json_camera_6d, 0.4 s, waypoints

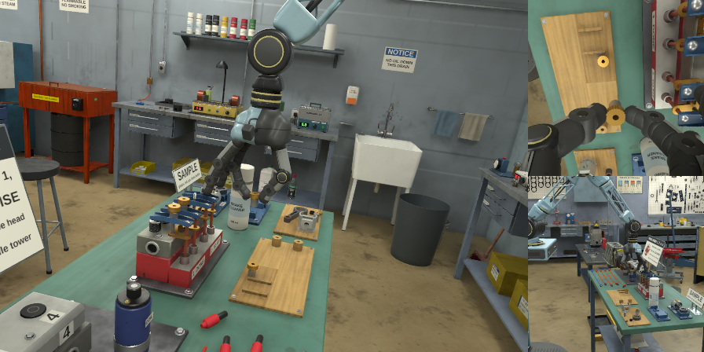R -18 32 796, -12 95 27, -93 -20 30, 17, tips 0 -22 175, 30 95 177, 0 19 178, -30 95 176. Camera 415, 12 -96 -27
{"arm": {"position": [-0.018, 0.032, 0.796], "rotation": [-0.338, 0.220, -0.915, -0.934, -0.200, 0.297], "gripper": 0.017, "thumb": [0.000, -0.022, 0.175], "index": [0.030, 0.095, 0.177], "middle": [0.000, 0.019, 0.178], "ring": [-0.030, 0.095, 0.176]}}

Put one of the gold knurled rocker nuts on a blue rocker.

{"arm": {"position": [-0.087, -0.007, 0.825], "rotation": [0.153, 0.282, -0.947, -0.981, -0.074, -0.180], "gripper": 0.002, "thumb": [0.000, -0.009, 0.171], "index": [0.030, 0.095, 0.176], "middle": [0.000, -0.001, 0.170], "ring": [-0.030, 0.094, 0.177]}}
